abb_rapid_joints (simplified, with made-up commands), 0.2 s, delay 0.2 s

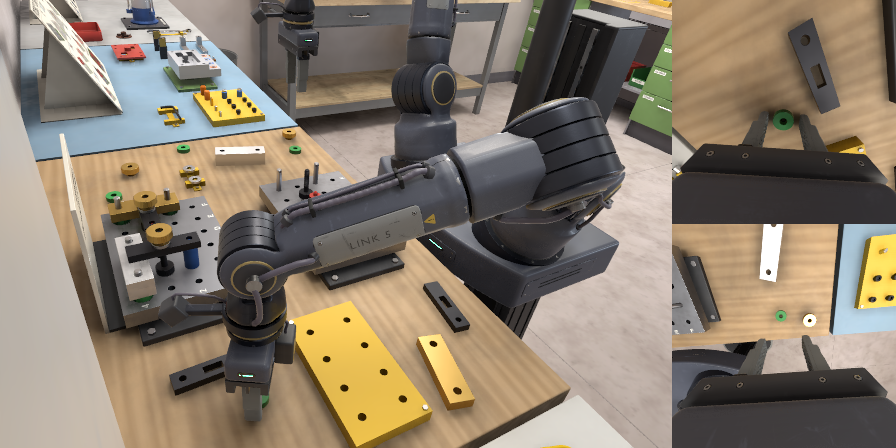R joints -6 -10 -27 115 -25 69 -12, 285 -382 173, 0 0 -100, 0 -100 0, 50. L joints 16 57 27 64 -46 70 -11, 610 246 14, 0 1 -100, -50 -87 0, 44. Torso joints 528. Base. Camera 733 600 540, -42 -70 -57, -88 46 8
T_ROB_R: MoveAbsJ [-6.5,-10.4,-26.7,115.3,-25.2,69.0,-12.0], v10, fine, tool0;
T_ROB_R: g_MoveTo 50.3;
T_ROB_L: MoveAbsJ [16.1,56.8,26.7,63.7,-45.9,69.9,-11.0], v10, fine, tool0;
T_ROB_L: g_MoveTo 44.4;
Set_torso [528.3];
Set_base [0.0,0.0,0.0];

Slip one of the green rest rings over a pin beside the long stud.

T_ROB_L: MoveAbsJ [16.1,56.8,26.7,63.6,-45.9,70.0,-11.1], v10, fine, tool0;
T_ROB_L: g_MoveTo 4.4;
Set_base [0.2,-0.1,0.0];
